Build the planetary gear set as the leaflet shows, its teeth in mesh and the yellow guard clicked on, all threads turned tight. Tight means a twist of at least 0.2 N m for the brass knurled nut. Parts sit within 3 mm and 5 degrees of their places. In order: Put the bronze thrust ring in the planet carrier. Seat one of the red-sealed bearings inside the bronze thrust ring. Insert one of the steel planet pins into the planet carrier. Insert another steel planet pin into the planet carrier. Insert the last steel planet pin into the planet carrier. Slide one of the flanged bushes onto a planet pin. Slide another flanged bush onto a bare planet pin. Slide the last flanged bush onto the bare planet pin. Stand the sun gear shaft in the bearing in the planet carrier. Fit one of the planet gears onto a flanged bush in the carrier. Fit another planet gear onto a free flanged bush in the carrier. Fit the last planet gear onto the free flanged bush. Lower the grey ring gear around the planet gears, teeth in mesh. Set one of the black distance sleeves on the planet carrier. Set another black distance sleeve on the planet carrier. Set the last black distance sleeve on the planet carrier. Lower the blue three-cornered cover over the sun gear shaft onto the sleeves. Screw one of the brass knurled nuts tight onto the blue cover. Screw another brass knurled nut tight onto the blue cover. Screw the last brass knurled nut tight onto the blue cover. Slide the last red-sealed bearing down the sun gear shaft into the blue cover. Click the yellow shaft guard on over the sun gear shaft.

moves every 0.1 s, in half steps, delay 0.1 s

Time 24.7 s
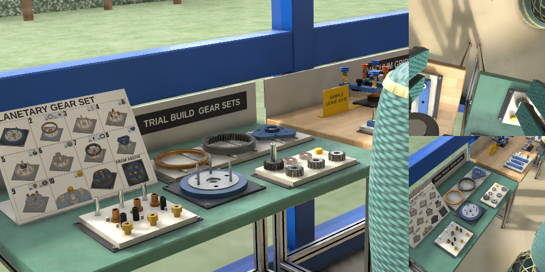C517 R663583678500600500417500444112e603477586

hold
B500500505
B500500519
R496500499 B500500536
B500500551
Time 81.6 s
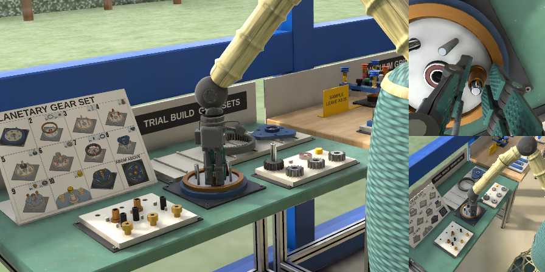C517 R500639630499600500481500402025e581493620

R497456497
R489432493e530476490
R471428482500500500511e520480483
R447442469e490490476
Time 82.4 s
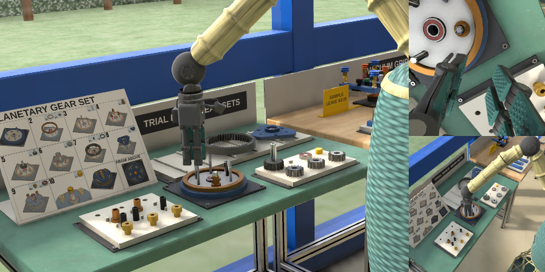C517 R484621621500600500482500402036e579489613

R406514447e426536468
R406518447e426540468
R411522449e429542469
R416526452e434544472
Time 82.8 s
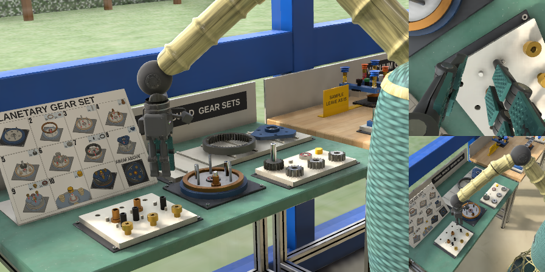C517 R464624610501600500481500402036e562497606

R434528461
R460526475
R482518491
hold
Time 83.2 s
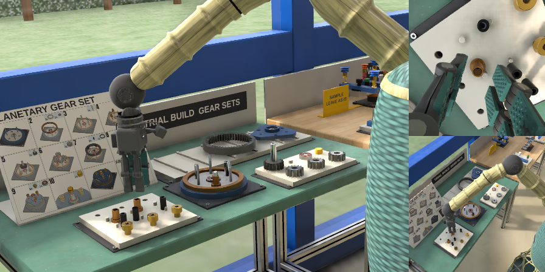C517 R450630601501600500482500402036e550506600

R500502500
hold
hold
R501498502
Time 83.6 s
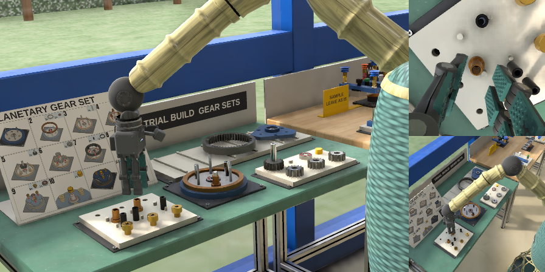C517 R449631601500600500482500402036e549506600

hold
R501498504
hold
hold
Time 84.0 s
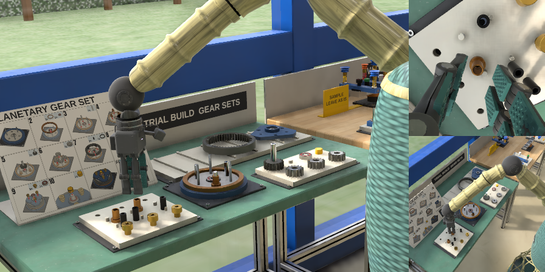C517 R449631602500600500481500402036e549506601

hold
R501506497
R501512497
R499524498
R500532500
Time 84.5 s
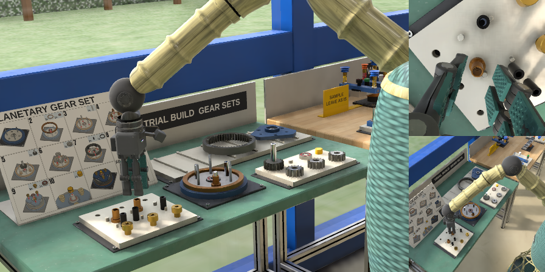C517 R449632601500600500481500402036e549507601

R500532500
R500528500
R502520499
R502514499
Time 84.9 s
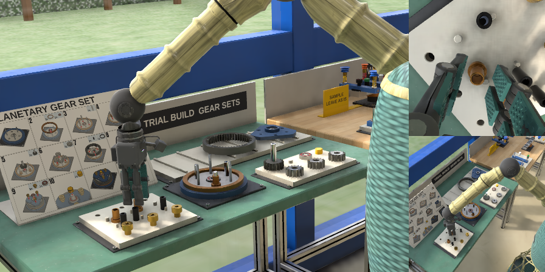C517 R449639601500600500481500402036e546510601

R500508500
R500504500
hold
R499500498500500500471
